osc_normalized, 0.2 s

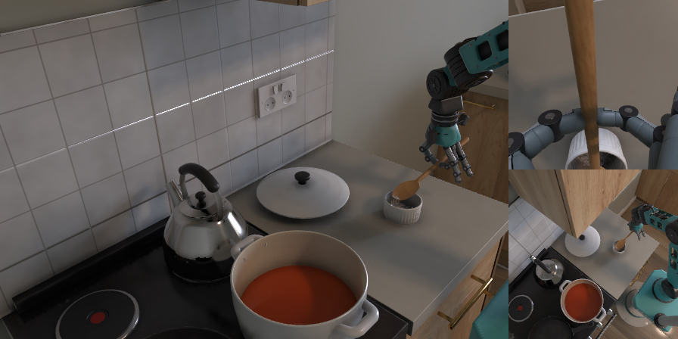R 403 -173 86, -3 -4 -100, -99 10 3, 5, tips 0 -12 107, 19 73 119, 0 7 109, -19 65 122. Camera -37 840 693, 65 -57 -50, -68 -73 -5

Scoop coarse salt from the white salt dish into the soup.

[0.032, 0.063, 0.085, 0.050, -0.010, 0.060, 1.00, 0.000, 0.000, 0.000, 0.000, 0.000, 0.000, 0.000, 0.000, 0.000, 0.000, 0.000, 0.000]
